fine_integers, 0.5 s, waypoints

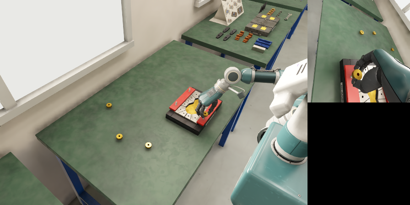R 367 -300 935, 0 0 -100, 52 86 0, 22, tips 15 28 124, 23 64 125, 6 65 125, -10 42 56, -22 42 51. Base. Camera 131 436 1696, 43 -58 -69, -79 -62 2
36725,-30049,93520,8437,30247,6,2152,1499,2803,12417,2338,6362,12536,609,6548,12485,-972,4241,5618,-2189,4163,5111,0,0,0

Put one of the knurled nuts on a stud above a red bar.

36771,-30024,92872,8421,30193,-67,670,1776,5262,11570,2160,5132,12137,536,5384,12022,-987,4174,5640,-2123,4077,5187,0,4,-1
